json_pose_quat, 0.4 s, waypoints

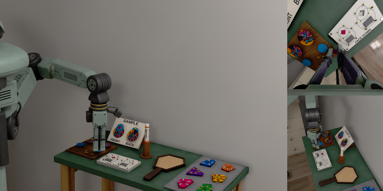R 518 -197 54, 0 0 -100, -68 -73 0, 11. Camera -756 -1289 757, 78 55 -29, 58 -81 3
{"arm": {"position": [0.518, -0.197, 0.054], "rotation": [0.001, -0.930, 0.367, 0.000], "gripper": 0.011}}

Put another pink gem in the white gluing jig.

{"arm": {"position": [0.526, -0.235, 0.055], "rotation": [-0.001, -0.989, 0.150, -0.001], "gripper": 0.010}}
